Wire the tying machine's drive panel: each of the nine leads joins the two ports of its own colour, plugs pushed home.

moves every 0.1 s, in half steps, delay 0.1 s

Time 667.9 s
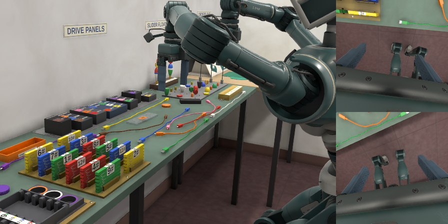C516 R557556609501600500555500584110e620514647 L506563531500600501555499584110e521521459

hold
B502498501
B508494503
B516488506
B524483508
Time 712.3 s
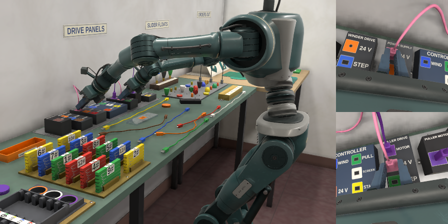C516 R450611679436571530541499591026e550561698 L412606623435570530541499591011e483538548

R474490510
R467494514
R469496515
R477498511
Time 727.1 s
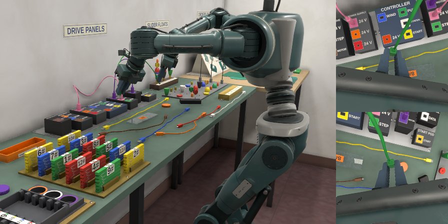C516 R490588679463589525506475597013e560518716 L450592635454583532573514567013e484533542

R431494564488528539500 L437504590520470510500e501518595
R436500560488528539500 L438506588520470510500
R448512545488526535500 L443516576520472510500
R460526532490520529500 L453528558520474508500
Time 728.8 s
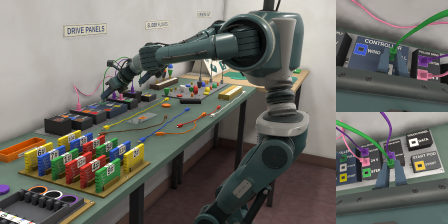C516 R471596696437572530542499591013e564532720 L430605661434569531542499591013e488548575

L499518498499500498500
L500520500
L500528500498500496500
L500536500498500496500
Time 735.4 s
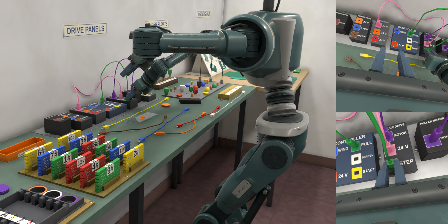C516 R459611675437571530542499591013e547544702 L459571620434569531542499591028e486531529

R500502500500500500515 L504504500496504500506
R503500501 L513508500490510498500
R510492497e502500504 L529512500485518496500e500488500
R520478490e505482511 L541518498478526495500e499484503
R538458482e510466520 L549522496472530493500
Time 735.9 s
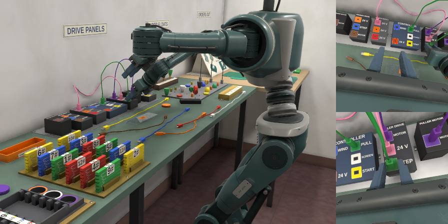C516 R460611675437571530542499591028e548544703 L462573620438572531548504587034e486530529

R556442478501498497506 L554524496469534491500
R573446485502490490500 L554522496469536491500
R585456497506482484500 L552522497469536491500
R596472510510474475500 L549524496467534491500
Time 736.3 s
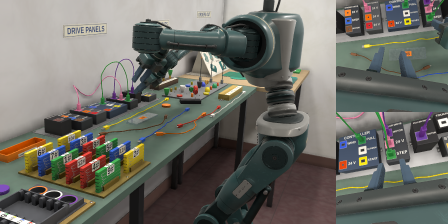C516 R471600671438573529539497592034e551536709 L473577619450582528569518570034e486527531

R603484520513466467500 L549524496467534491500
R606494527513460463500e558448543 L551522495467534491500
R607502529514460460500 L552522497469536491500
R606504527514460460500 L549522496469536491500e494490538
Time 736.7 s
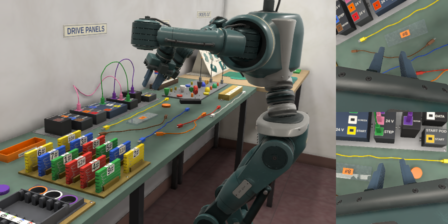C516 R493596674449583522514483598034e563526720 L484582619461590518586528544034e485525538

R606508527514458460500 L549524496469534491500e494490543
R606508527514458460500 L549522496468534493500e495490549
R606508527514458460500 L549522496468534493500
R607506529516458459500 L549522496469534491500
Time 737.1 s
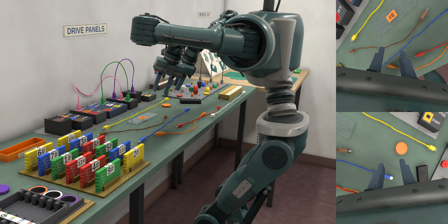C516 R516597680469593518478474594034e576520726 L495587618470595505595529512034e483523547

R607506529516458459500 L551522495469536491500
R603506530514458460500 L551522495467536491500
R600508532514458460500e535488508 L549522496467534491500
R590508535514460460500e524492504 L546526498470532492500
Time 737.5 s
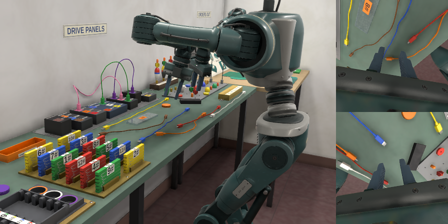C516 R538598686490597522443477579034e586518730 L506592617476596489595522480034e484524560

R579512535514460460500e521514508 L540532496472532493500
R568526527514464464500e508534507 L531544496477528493500
R559542516510470471500e498548505 L521554499480524494500
R547554506508476476500 L513558498482520495500
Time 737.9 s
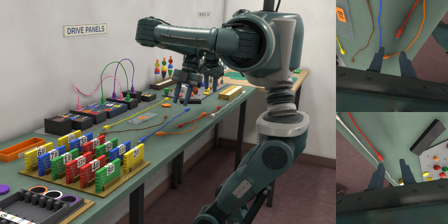C516 R556601693510594531418490556034e591520731 L515600616476594474589510455034e486528573

R537562498507482483500e471546496 L506554499487516495500
R526550494506488488500 L504540500492510497500
R516530497503492492500 L504524500495506498500
R508514498e500520500 L502510499e503504505
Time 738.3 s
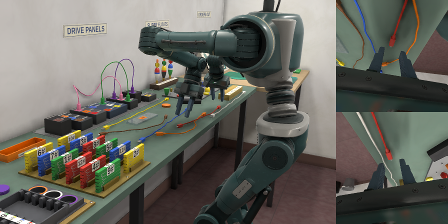C516 R565613693518591538410499543034e587529731 L517611616476591467583502444034e488535580

L500504500
hold
hold
R499510503498500501487 L496512497500500500487
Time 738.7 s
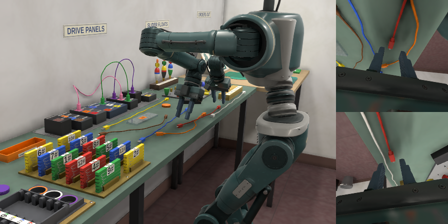C516 R566615693519590539409501542034e586532731 L517612616476591466582501442034e488535580

R501520506 L492524497
R501528506499498498500e505520502 L492532497
R500530504e511530504 L494534496
R499524503e507526501 L496528497
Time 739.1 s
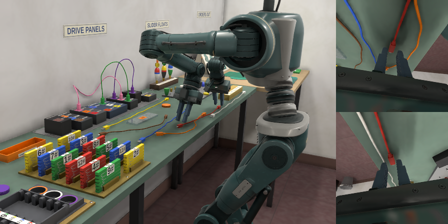C516 R566618694519590538409501541021e587534731 L516617616476591466582501443021e488538580

R501516502 L497518499
hold
R500508500498500501500 L500504500
R500508500498500501479 L500504500497500499479
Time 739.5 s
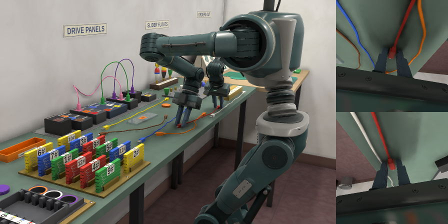C516 R566621694519590539409502541021e588538731 L515621615476591466582501442021e488540580

hold
hold
hold
hold
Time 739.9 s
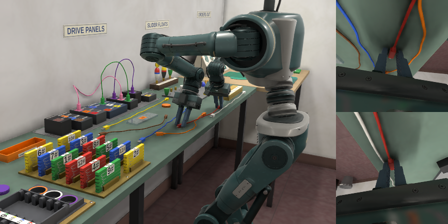C516 R567621694520590538409503541011e588538731 L515621615476591465582500442021e489540580

hold
hold
hold
hold
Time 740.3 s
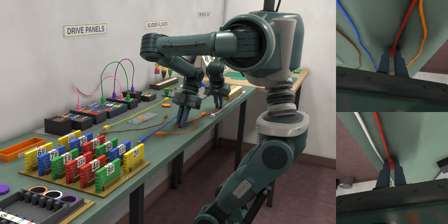C516 R567621694520590538409503541011e588538731 L515621616475591466582500442011e488540580

hold
R493496503 L502494499
R493484503 L501484497
R493464499 L497462499500498500500
R489444492 L494446496
R469440482 L477442484500496500500
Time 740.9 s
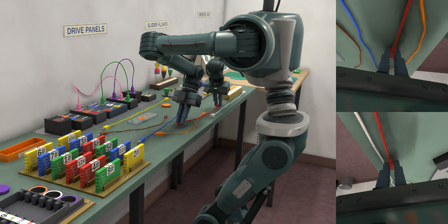C516 R565617694518591538409502541011e589536732 L515617615476591465582500443011e488538579

R449446471 L458446472500494500500
R428458461 L440458458500492500500
R414472455500502500500 L429472450500492500500
R409488453e406492452 L422488444498492501500e489476417
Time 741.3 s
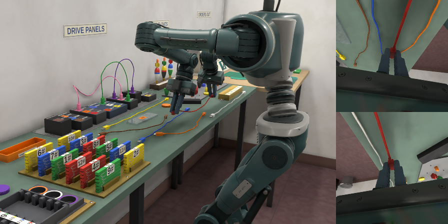C516 R555606688519591538409502541011e580531729 L507605610477591465584500446011e484530569

R408500451 L419498441498492501500e494482419
R407504449 L418504440500490500500e500488420
R407504449 L418504440500490500500
R405504450 L419504441498492501500
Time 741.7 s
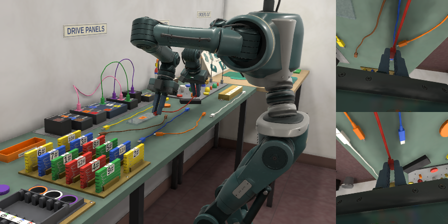C516 R535605678519590538409502542011e560531718 L490604597480591464588500452011e483526551

R406506452 L420508445498492501500
R415516457 L428520448500494500500
R425528463498500501500 L440532453500496500500
R441546473e466524448 L454546464e501516484
